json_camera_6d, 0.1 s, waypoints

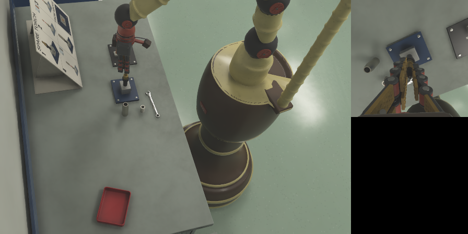R -203 -197 1607, -13 52 84, 12 -83 54, 8. Base. Camera 1432, 14 -53 -84
{"arm": {"position": [-0.203, -0.197, 1.607], "rotation": [-0.984, -0.173, -0.050, 0.119, -0.834, 0.539], "gripper": 0.008}, "base": [0.000, 0.000, 0.000]}

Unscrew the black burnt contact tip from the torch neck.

{"arm": {"position": [-0.201, -0.194, 1.605], "rotation": [-0.907, 0.272, -0.321, -0.398, -0.804, 0.441], "gripper": 0.000}, "base": [0.001, 0.000, 0.000]}
